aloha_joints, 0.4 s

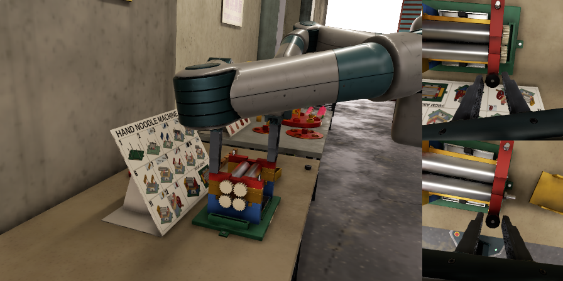R joints 99 4 -108 112 -88 70 -91, 442 79 159, -1 0 -100, 29 -96 0, 36. L joints 74 54 -78 119 -99 94 91, 520 280 158, 0 0 -100, -46 89 0, 36. Torso joints 759. Base. Camera 8 1020 483, 56 -78 -27, -80 -59 5
[1.287, 0.938, -1.358, 2.079, -1.727, 1.636, 1.594, 0.28, 1.724, 0.069, -1.885, 1.950, -1.534, 1.229, -1.583, 0.28, 0.759, 0.000, 0.000, 0.000]

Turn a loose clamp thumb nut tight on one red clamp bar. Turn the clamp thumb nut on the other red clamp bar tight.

[1.287, 0.939, -1.358, 2.079, -1.727, 1.637, 1.594, 0.00, 1.726, 0.068, -1.888, 1.950, -1.531, 1.226, -1.310, 0.00, 0.759, 0.000, 0.000, 0.000]
